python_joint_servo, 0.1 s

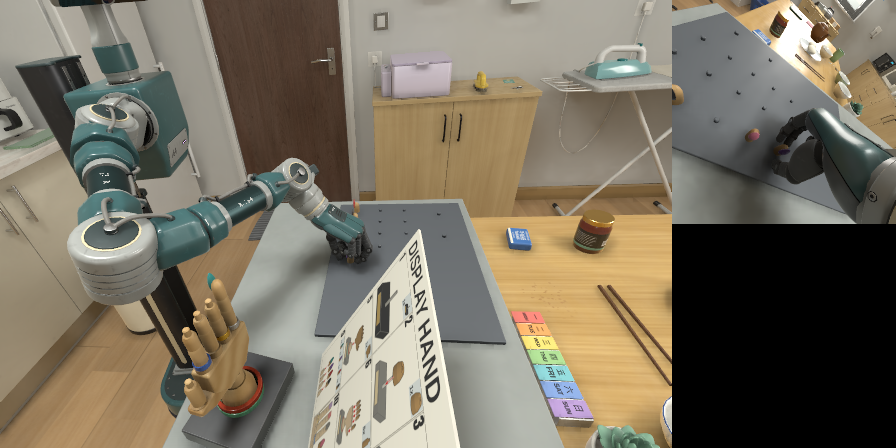R joints 60 66 -74 120 37 -73 74, 514 -239 26, 1 -1 -100, 97 -24 1, 26, tips 14 26 124, 24 67 125, 6 67 125, -10 40 66, -22 39 60. Torso joints 645. Base. Camera 498 -838 513, -1 83 -55, 100 -5 -9
arm.servo_j([1.040, 1.145, -1.289, 2.094, 0.654, -1.282, 1.291])
arm.gripper.move(0.026)
arm.move_thumb(0.014, 0.026, 0.124)
arm.move_index(0.024, 0.067, 0.125)
arm.move_middle(0.006, 0.067, 0.125)
arm.move_ring(-0.010, 0.040, 0.066)
arm.move_little(-0.022, 0.039, 0.060)
torso.move(0.645)
base.move(0.000, 0.000, 0.000)

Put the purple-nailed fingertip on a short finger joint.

arm.gripper.move(0.023)
arm.move_thumb(0.015, 0.029, 0.124)
arm.move_index(0.024, 0.064, 0.125)
arm.move_middle(0.007, 0.065, 0.125)
arm.move_little(-0.021, 0.039, 0.059)
